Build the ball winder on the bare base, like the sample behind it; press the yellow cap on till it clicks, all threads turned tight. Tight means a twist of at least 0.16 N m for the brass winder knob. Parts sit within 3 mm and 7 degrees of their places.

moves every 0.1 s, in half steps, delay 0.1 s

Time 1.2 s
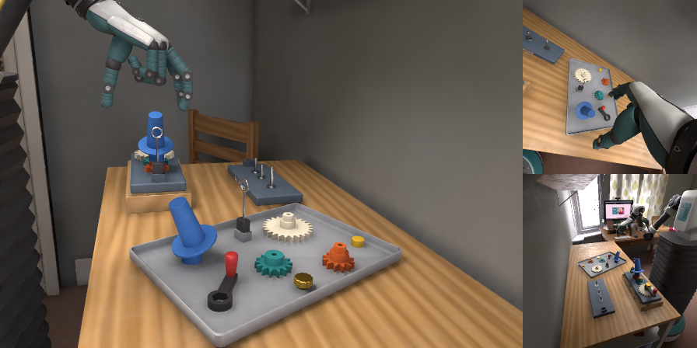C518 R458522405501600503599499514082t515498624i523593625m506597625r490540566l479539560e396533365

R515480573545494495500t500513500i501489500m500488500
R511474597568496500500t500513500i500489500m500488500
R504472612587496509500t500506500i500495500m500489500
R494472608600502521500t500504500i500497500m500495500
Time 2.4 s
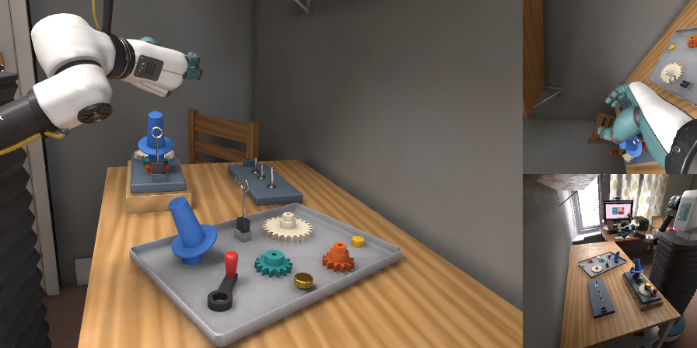C518 R463505436501474597589544511050t515514624i524579625m506579625r490540566l478540560e372544370

R556504427586532557500
R564512412588534558500
R571518402587534556500
R573526393587536553500
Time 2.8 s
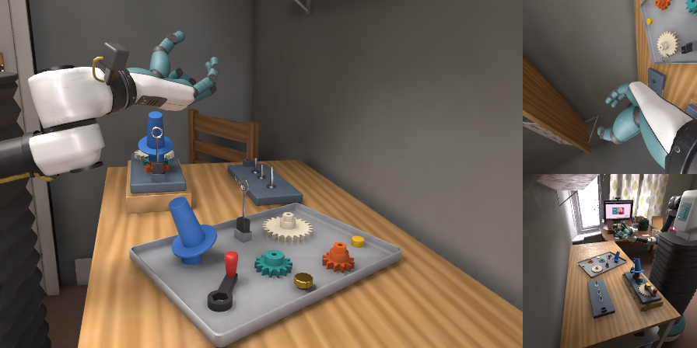C518 R477506417539433563571566526051t515514624i524579625m506579625r490540566l478540560e366545372

R574532389586536549500
R574536386586536546500
R574538389588536543500
R573542393591536540500
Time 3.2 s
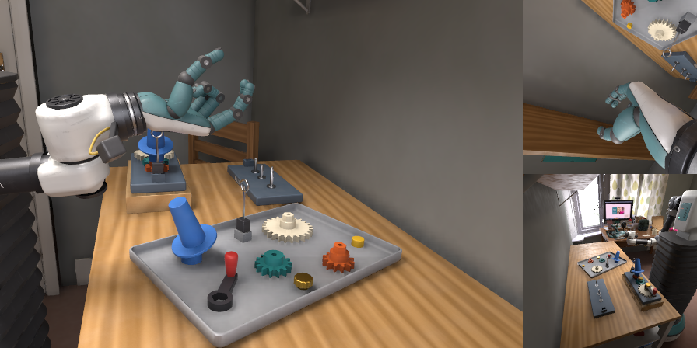C518 R494514392572430505558564551051t515514624i524579625m506579625r490540566l478540560e368545374

R572544400594536537500
R564542415586532533500
R554536438573528526500
R545530454566522523500
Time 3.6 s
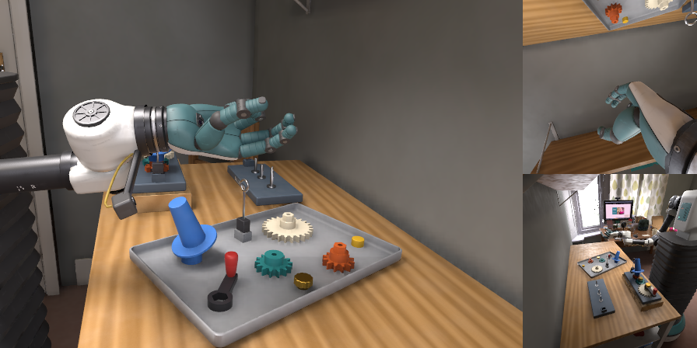C518 R507525372580461455559541570051t515514624i524579625m506579625r490540566l478540560e377543378

R545532465569522522500
R550538472581524528500
R553546486591526531500
R551552506597526537500
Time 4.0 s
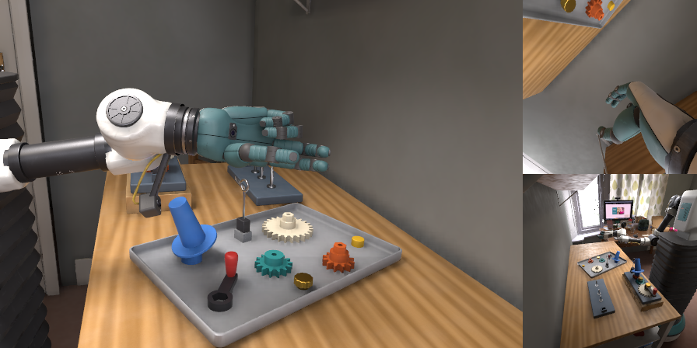C518 R517535365574508433566512574051t515514624i524579625m506579625r490540566l478540560e389539383

R541554529597526540500
R528556553595524544500
R510562575594522548500
R491566592589518554500
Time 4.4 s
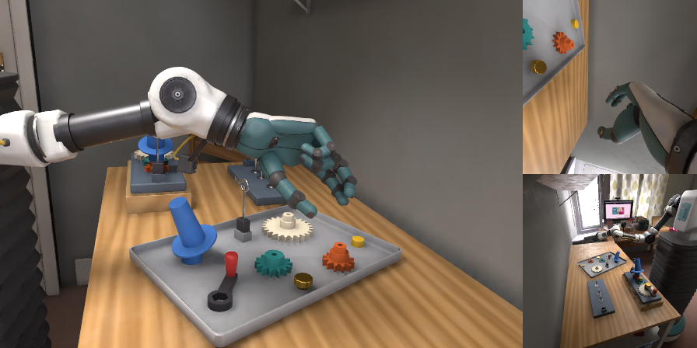C518 R523550374551568448578488561051t515514624i524579625m506579625r490540566l478540560e402531388

R475566599580514557500
R462560592566512555500
R456550581552510547500
R458538564539506538500
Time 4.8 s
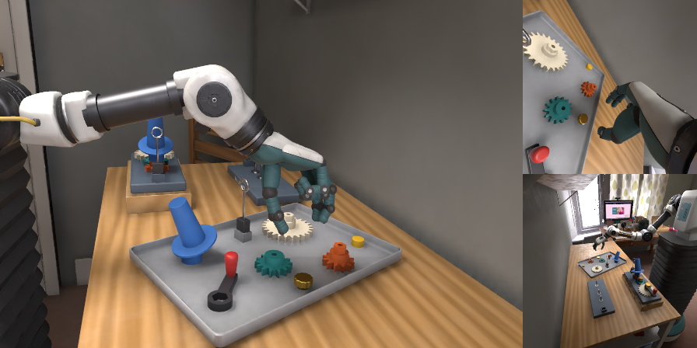C518 R515565394516598486588493548051t515514624i524579625m506579625r490540566l478540560e409526391

R465526547527504530500
R474516528515502519500
R485508516509502511500
hold
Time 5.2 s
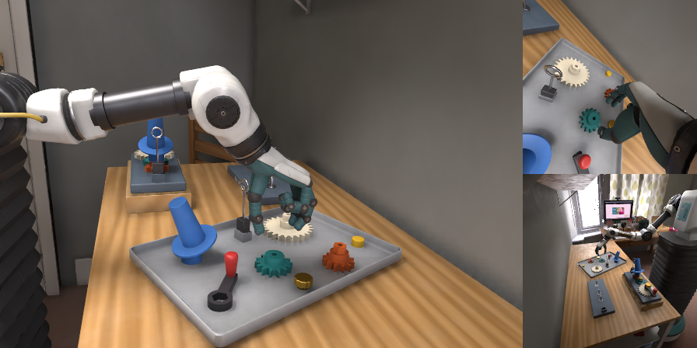C518 R509569401500600499589500545051t515514624i524579625m506579625r490540566l478540560e409526391

hold
hold
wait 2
R496492502
hold
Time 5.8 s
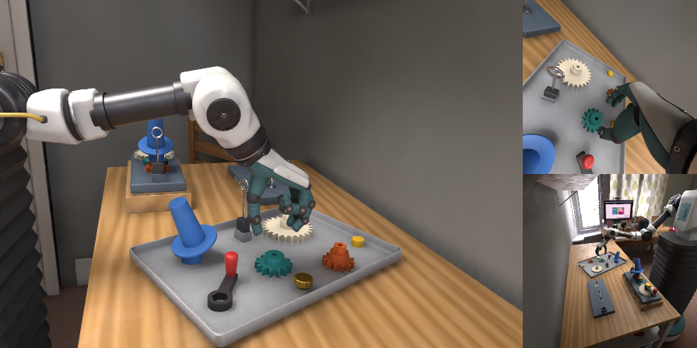C518 R509569401500600500589500545051t515514624i524579625m506579625r490540566l478540560e409526391

hold
hold
R499512501t500503500i500497500m500497500
R499528501t500509499m500496499r500500499l501500499
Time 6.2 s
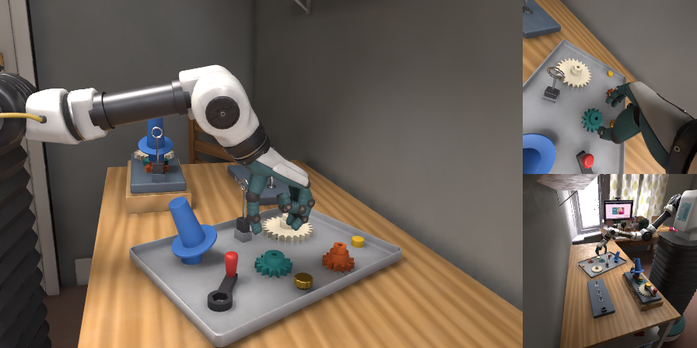C518 R509570402500600500589500545049t515515624i524579625m506579625r490540566l478540560e409526391

R499548501t500503500m500498500r499500500l501499500
R497554500t500510499i500495500m500495499r500500499l500500499
R497548500t500498500i500499500m500500501r500500501l500500501
R497530500i500501500m500501500
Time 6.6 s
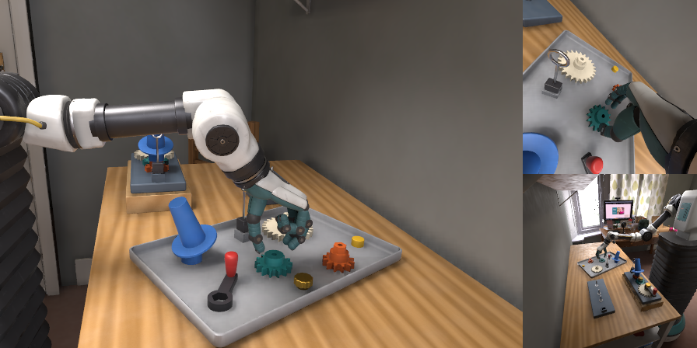C518 R509580401500600500589501545037t515523624i524574625m506574625r490540566l479539559e409526391

R497512503t500495501
hold
Rl500500499
hold
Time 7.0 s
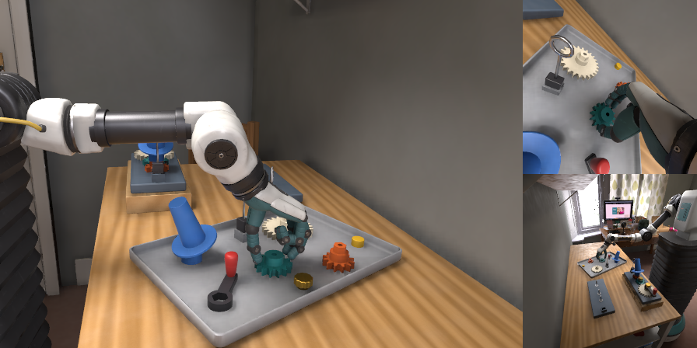C518 R509582402500600500589500545044t515518625i524576625m506576625r490540567l479539560e409526391

hold
R499498501t500513500i500488500m500489500
hold
R499498501t500512500i500488500m500488500
Rt500503500i500497500m500498500
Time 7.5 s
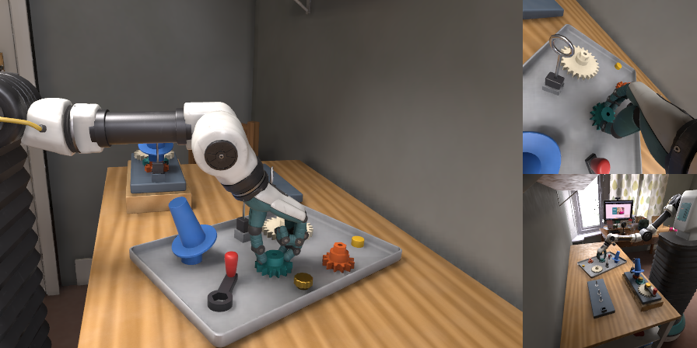C518 R509583402500600500589500545026t515526625i524567626m506567626r490540567l478539559e409526391

Rt501514496i499494498m500496498r500500498l500500499
Rt503527490i498489496m500491495r500500497l501500497
Rt504535485i497483494m499485493r500500497
R499494501t504532486r500500497l501501497
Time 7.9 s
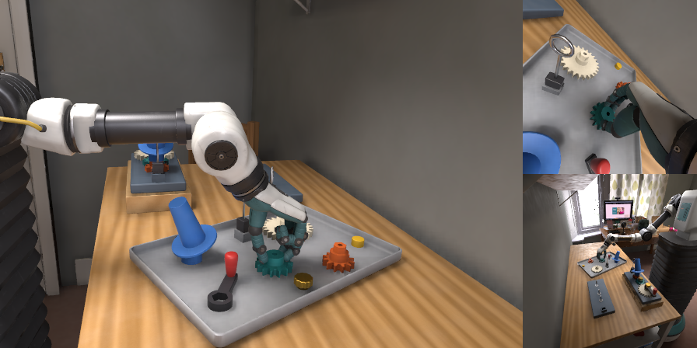C518 R509583402500600500589500545022t515530624i524567626m506566625r490540564l479539557e410526391

R497482500t504533486i497479493m500483493r500500497
R497468494m500483493r500500497l500500498
R496458475500502500500r500500497l500500498
R494456451500506500500
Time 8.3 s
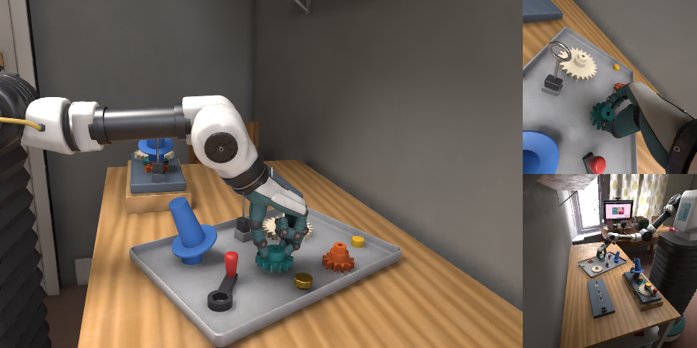C518 R509578400500600500589500545022t515529624i524567626m506566625r490540560l479540554e409526390

R491454415500512500500t504534485r500501497l500501498
R488452389500514500500
R486448370500516500500
R486448368500518500500r500501498l500501499
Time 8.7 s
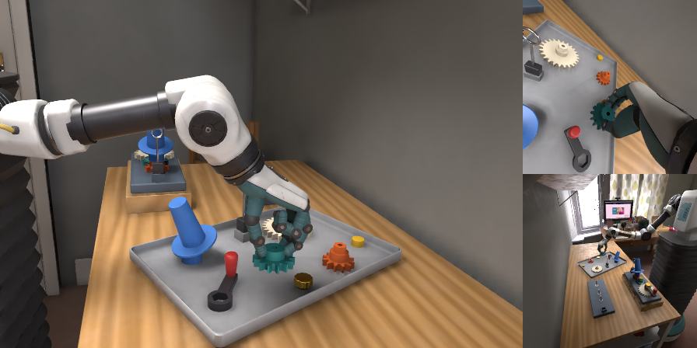C518 R507569379500600500593500536022t515529624i524567626m505566625r490541558l478541552e406528377

R487446366500518500500
R487448369500518500500
R487450377500516500500r499502499l500500499
R488456392500514500500
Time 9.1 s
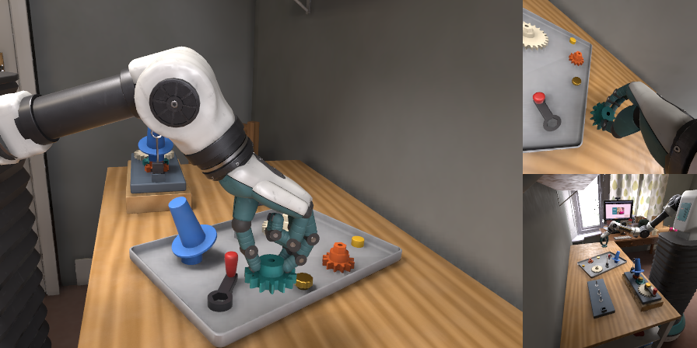C518 R505560353500600500597500525022t515529624i524567626m505566625r490542556l478542551e404525358

R489462408499512501500
R491470430499510501500
R494478454500506500500
R496484472500504500500
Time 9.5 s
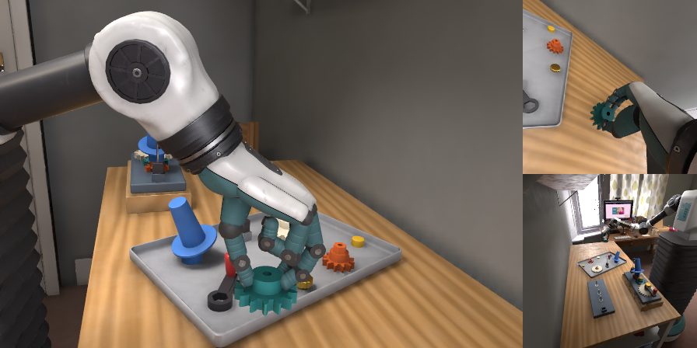C518 R503554337500600500598500518022t515529624i524567626m505566625r490543555l478542551e404521348

R497490489
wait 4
R497496503
hold
hold
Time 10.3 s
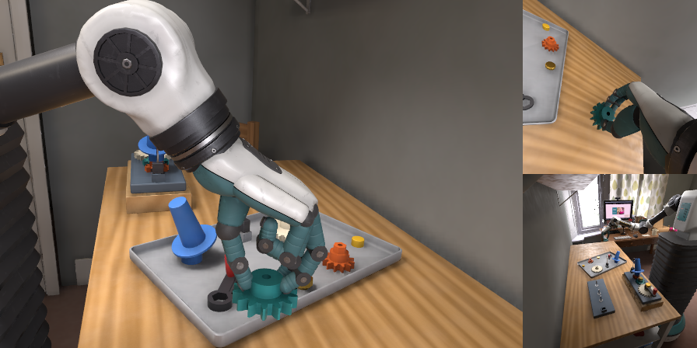C518 R503553335499600500599501517022t515529624i524567626m505566625r490543555l478542551e404520347

R497496503 B500500502
B500500508
B499499518
B499499528
B499498537
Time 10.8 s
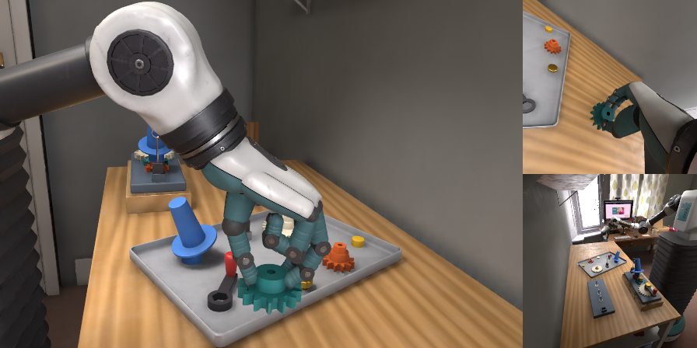C518 R506553341499600500598501521022t515529624i524567626m505566625r490543555l478542551e407520349

B499498545
B498497554
B498497561
B498497568
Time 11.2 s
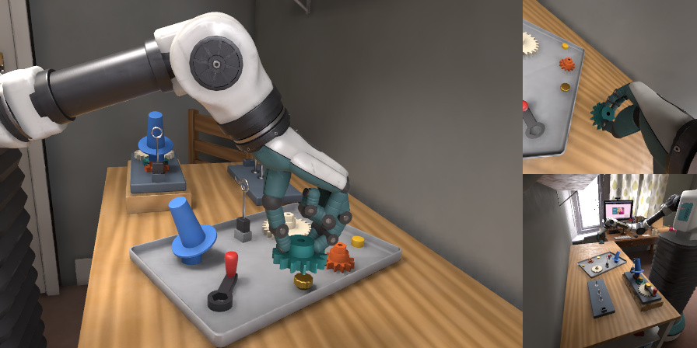C518 R516553363499600500594501534022t515529624i524567626m505566625r490543555l478542551e418520358

B498497573
B498496578
B498496580
B498496583
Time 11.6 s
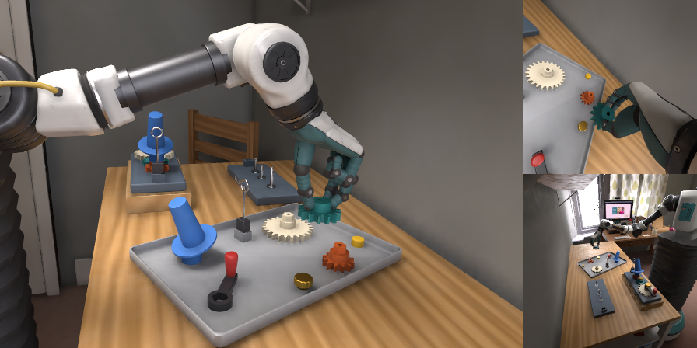C518 R526553399499600500585501553022t515530624i524567626m505566625r490543555l478542551e431520374

B498496585
B498496585
R496494502501500499500 B498496584
B498496581
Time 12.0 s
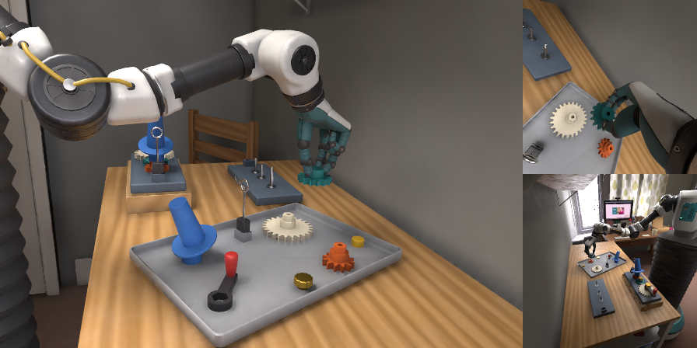C518 R526553442499600500569501572022t515530624i524567626m505566625r490543555l478542551e440520395

B498497577
B498497573
B498497568
B498497560
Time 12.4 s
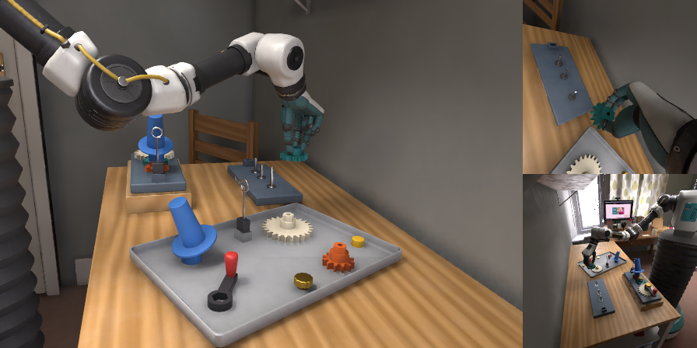C518 R518553480500600500551500586022t515530624i524567626m505566625r490543556l478542551e445520414

B498497553
B499498546
B499498537
B499499528
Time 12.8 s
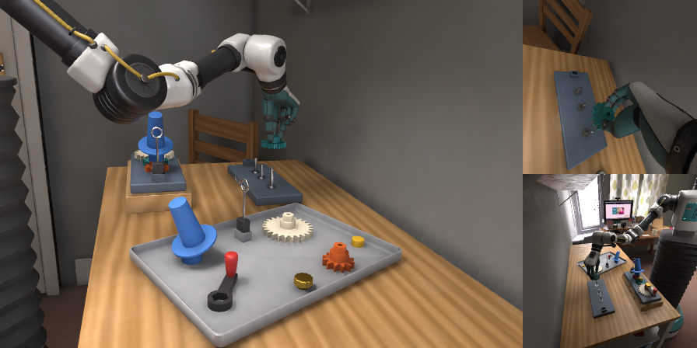C518 R508553504500600500538500593022t515530624i524567626m505566625r490543556l478542551e445520427

B499499518
B500500508
hold
hold
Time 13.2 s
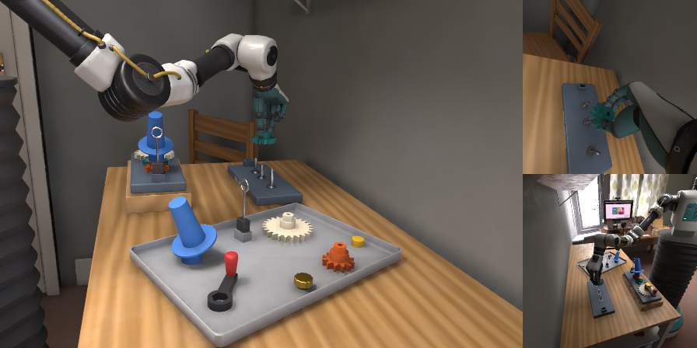C518 R504553511500600500534500594022t515530624i524567626m505566625r490543556l478542551e445521430

hold
R496510499
R496526499
R494546500
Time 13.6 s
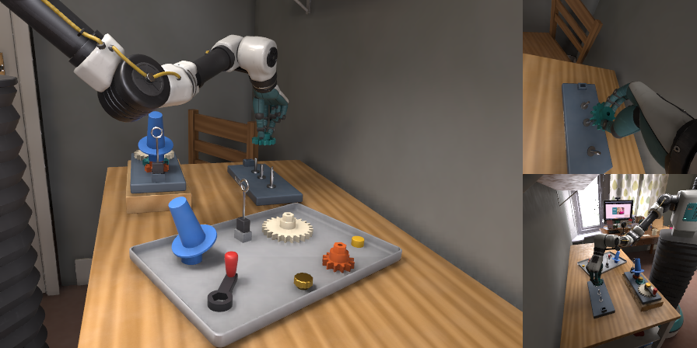C518 R504556511500600500534500594022t515530624i524567626m505566625r490543555l478542551e444521429

R494552500
R493546499
R496530499t505533486i497479492m500484494
hold
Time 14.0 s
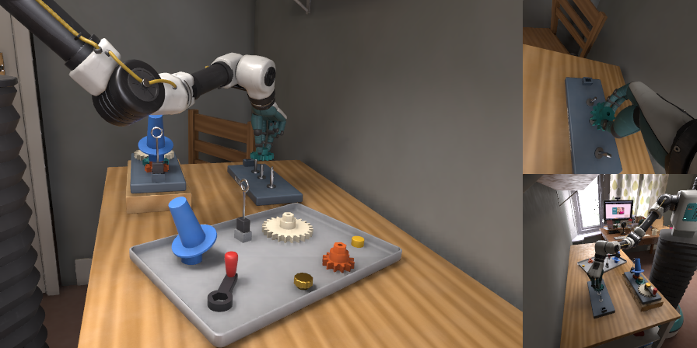C518 R503565511500600500534500594022t515529624i523567626m505566625r490543555l478542551e442523430

R497500500
hold
hold
hold
R498502496501500499500
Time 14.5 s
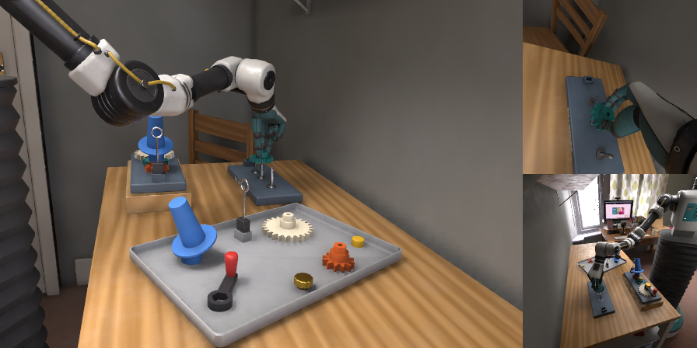C518 R503566511500600500534500594022t515529624i523567625m505565625r490543555l478542551e442523430

R500508492503498497500
R500512492
R498510496
hold
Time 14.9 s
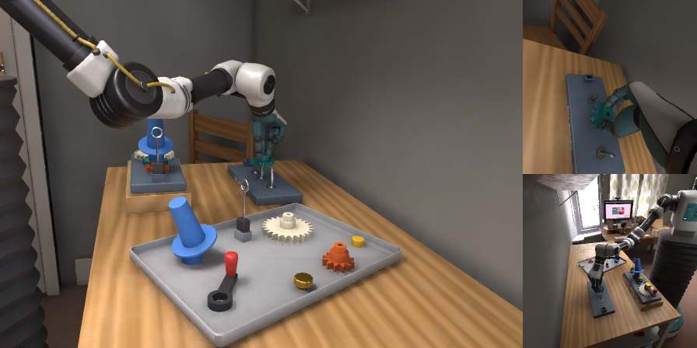C518 R504569510501600501533498594022t515529624i523567625m505565625r490543555l478542551e442524429

hold
hold
R499506499
R499518499
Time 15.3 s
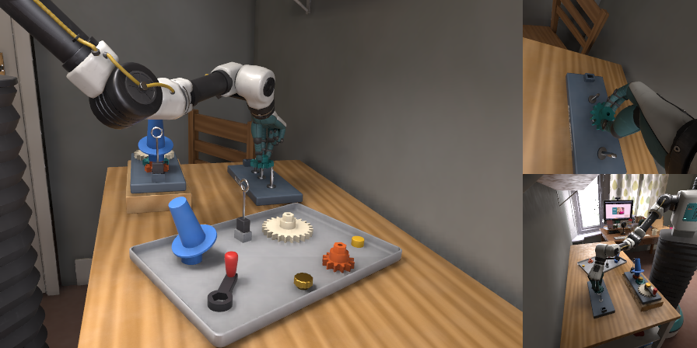C518 R504570510501600501533498594022t515529624i523567625m505565625r490543555l478542551e441524429

R496528499
R497528500499498499500
R499522499t503533485
R499512499
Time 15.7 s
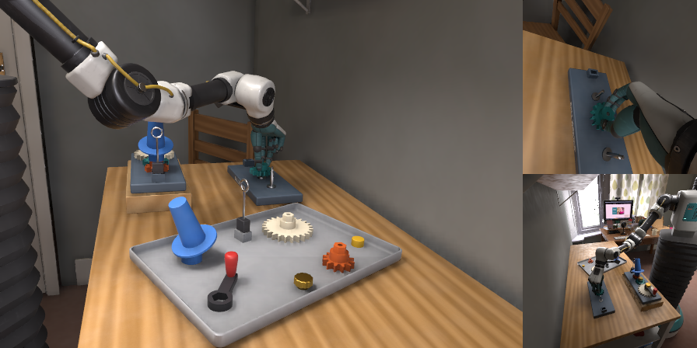C518 R504576510501600500532499595022t515529624i523567625m505565625r490543555l478542551e440524431

R496504499
hold
hold
hold
R499494499t502518495i499489497m500492497
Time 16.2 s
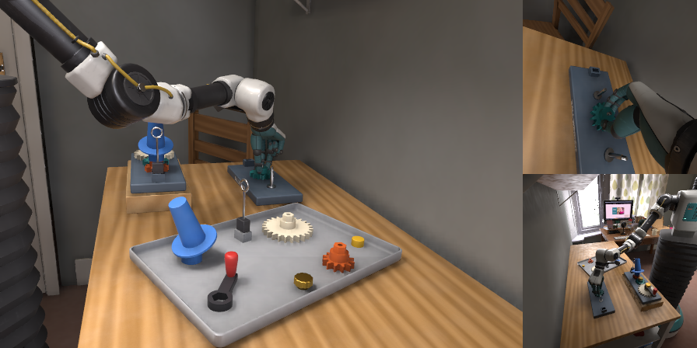C518 R504577510501600500532499595022t515529624i523566625m505565625r490543555l478542551e440524431

R499492499t500500501i500499500m500499500
Rt500498500i500502500m500502500
R499490499t500497499i500504500m500504500
R497478497t500490499i500511500m500510500r500499502l500499501
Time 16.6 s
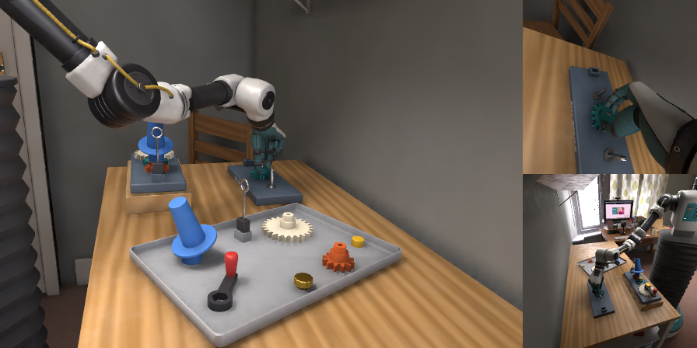C518 R504576511501600500532499595028t514526624i523569625m505568625r490543556l478542551e440524431

R497466497500502500500t500486500i500514500m500513500r501496504l501498505
R499454489500506500500t501490500i500508500m501509500r500499505l501499504
R503448479500514500500t501496500i500502500r500499503l501498504
R511460456500528500500r500501504l500499504
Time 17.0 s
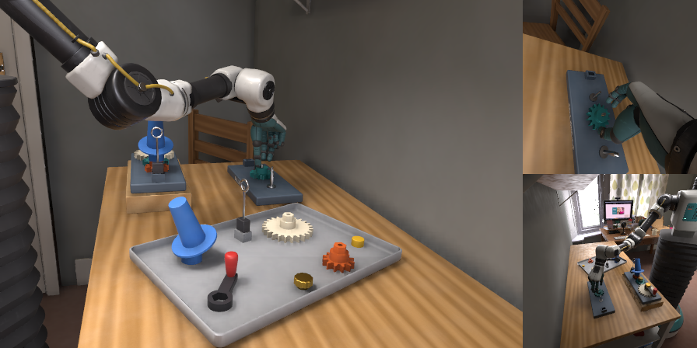C518 R504568508501600500536499593052t515514624i523580626m506580626r490541560l478540555e442525427

R517480437501542501500l500499504
R523496418501554501500t500501500r500501503
R527500411500562500500r500500502
R527500408500564500500
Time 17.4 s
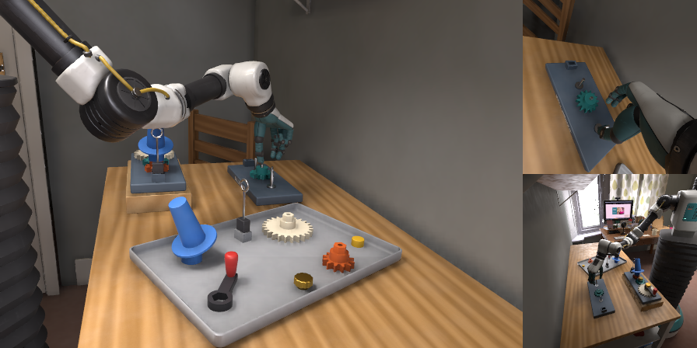C518 R509567494501600501566499575051t515514624i523580626m506580626r490541564l478539559e443527413

R527500405500566500500r500499501
R528500404500566500500r500499501
R527502405500566500500
R528500407500566500500
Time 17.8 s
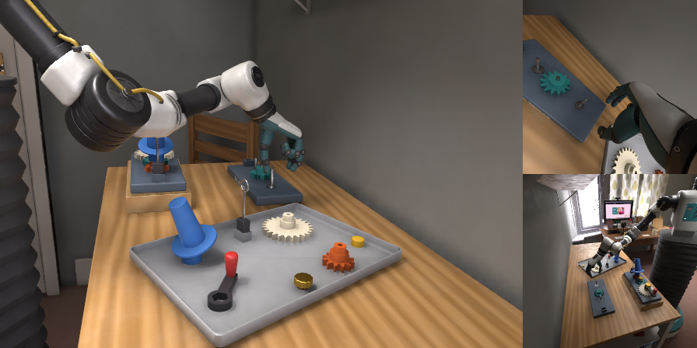C518 R515567475501600500592499539051t515514624i523580626m506580626r490540565l478539559e444526399

R528500404500566500500
R528500407500566500500
R528502407500566500500
R528502407499566501500
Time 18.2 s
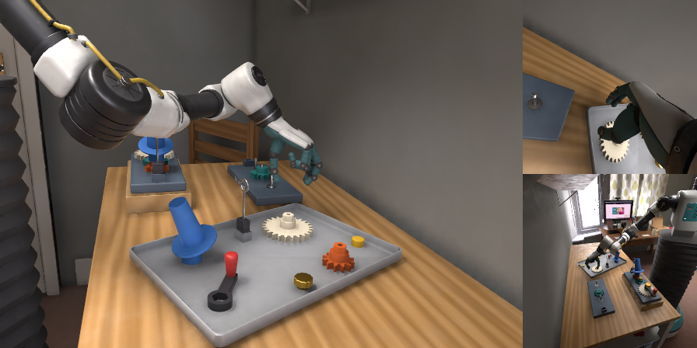C518 R521568456501600500600499494051t515514624i523580626m506580626r490540566l478539559e447522391

R528500407499564501500
R530500405500566500500
R528500407500566500500
R527500405500566500500
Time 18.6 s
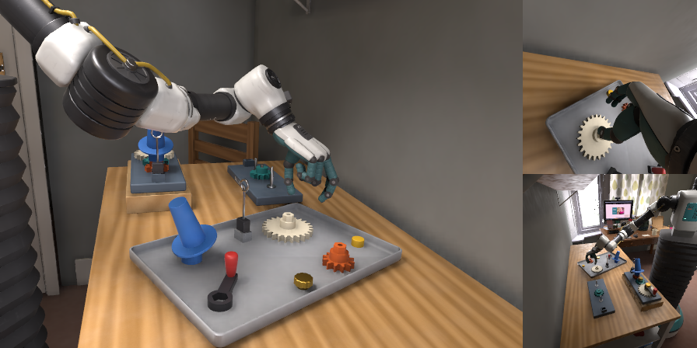C518 R528569437501600500587499451051t515514624i523580626m506580626r490540566l478539559e451517388

R528498407500566500500
R527500408500562500500
R526500412500560500500
R523498421499554501500
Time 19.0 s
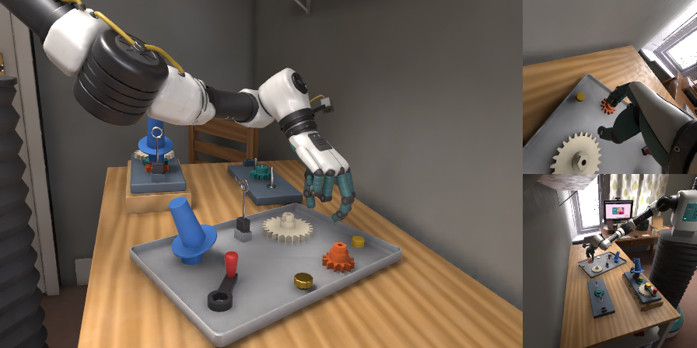C518 R534570418501600500558500418051t515514624i523580626m506580626r490540566l478539559e455512388

R518500435499546501500
R512508451500534500500
R506518467500524500500
R502522483
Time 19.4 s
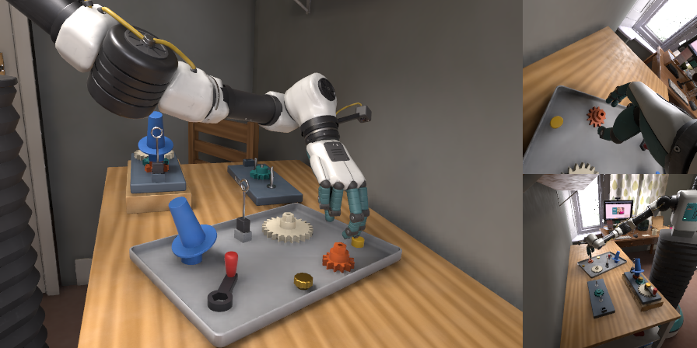C518 R537572407500600500534500406051t515514624i523580626m506580626r490540566l478539559e456511392

R498520496
R497510500499500499500
hold
hold
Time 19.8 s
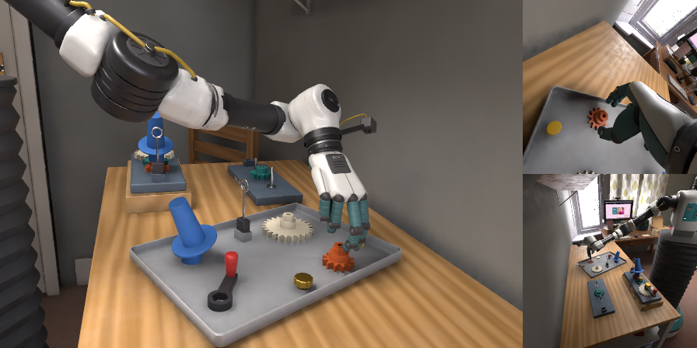C518 R537575407500600500533500406051t515514624i523580626m506580626r490540566l478539559e455513396

hold
R496510499t500504500i500498500m500498500
R496526499t501515498i500492499m500492498r500500498l501501499
R494534500t500506499i500497499m500496499r499500500l501500500
R494526500t501516497i500491499m500491498r500500498l501501498
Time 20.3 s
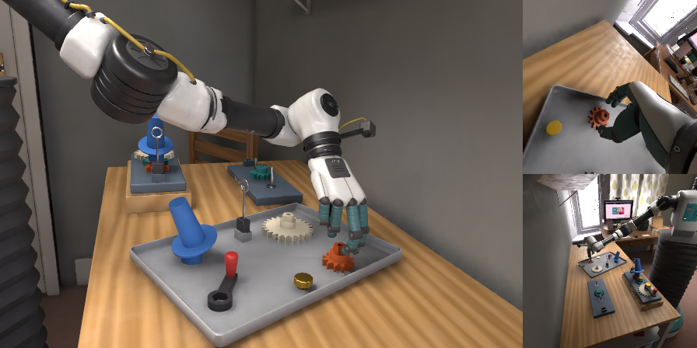C518 R537579407500600500533500406037t516523623i523575625m506575624r490540565l479539559e454515399

R496512499t499493501i501502500m500502501r500500501l500500501
R496502499
Rt499489502i500505501r500500502
hold
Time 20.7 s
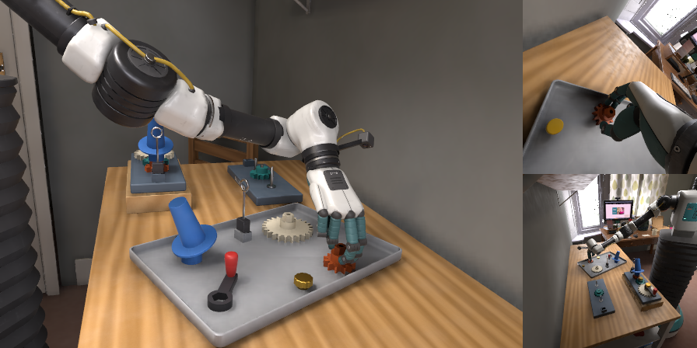C518 R537582407500600500533500406041t515519624i524575625m506575625r490540565l479539559e454516400

Rt500499500
R497496497t500514500i500488500m500488500
R498498496t500513500i500487500
R498500496t500512500i500486500m500488500
